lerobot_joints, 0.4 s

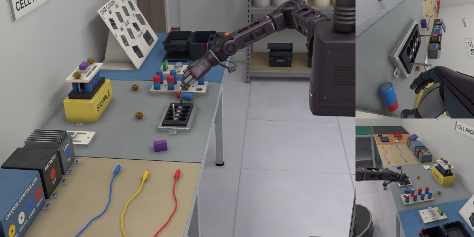R joints 87 79 -108 102 87 -14 -62, 533 -344 847, 65 -27 -71, 38 92 0, 38, tips 13 14 105, 20 64 106, 6 64 106, -8 34 55, -18 33 50. Torso joints 578. Base. Camera 242 1275 1562, 18 -87 -46, -98 -18 -5
{"j1.pos": 86.8, "j2.pos": 79.2, "j3.pos": -107.8, "j4.pos": 102.0, "j5.pos": 87.0, "j6.pos": -14.1, "j7.pos": -61.5, "grip.pos": 47, "thumb_x.pos": 12.5, "thumb_y.pos": 13.8, "thumb_z.pos": 104.5, "index_x.pos": 19.7, "index_y.pos": 64.5, "index_z.pos": 105.6, "middle_x.pos": 5.6, "middle_y.pos": 64.3, "middle_z.pos": 105.6, "ring_x.pos": -7.9, "ring_y.pos": 34.2, "ring_z.pos": 55.0, "little_x.pos": -18.0, "little_y.pos": 33.1, "little_z.pos": 50.3, "t1.pos": 578.4, "forward.pos": 0.0, "left.pos": 0.0, "turn_left.pos": 0.0}

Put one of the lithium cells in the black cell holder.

{"j1.pos": 87.6, "j2.pos": 77.2, "j3.pos": -113.5, "j4.pos": 100.1, "j5.pos": 84.7, "j6.pos": -9.1, "j7.pos": -59.6, "grip.pos": 47, "thumb_x.pos": 12.6, "thumb_y.pos": 13.9, "thumb_z.pos": 104.5, "index_x.pos": 20.2, "index_y.pos": 64.7, "index_z.pos": 105.8, "middle_x.pos": 6.5, "middle_y.pos": 64.5, "middle_z.pos": 105.8, "ring_x.pos": -7.9, "ring_y.pos": 34.2, "ring_z.pos": 55.1, "little_x.pos": -17.9, "little_y.pos": 33.1, "little_z.pos": 50.4, "t1.pos": 577.9, "forward.pos": 0.0, "left.pos": 0.0, "turn_left.pos": 0.0}
